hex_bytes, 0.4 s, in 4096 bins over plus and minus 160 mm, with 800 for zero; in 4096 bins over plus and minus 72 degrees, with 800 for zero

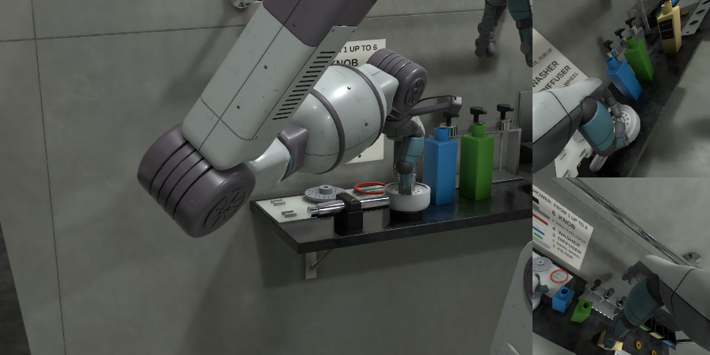R 439 261 1635, 0 100 0, -38 0 92, 119, tips 21 -14 152, 30 130 154, 6 130 155. L 241 484 1508, 0 100 1, -20 1 -98, 3, tips 24 -41 133, 27 -75 134, 9 -54 93. Camera 532, -1 29 96, 100 2 0

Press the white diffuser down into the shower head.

800800800800800800000800800800800800800800800800802800757800800800F798008008007FE80F802800800800
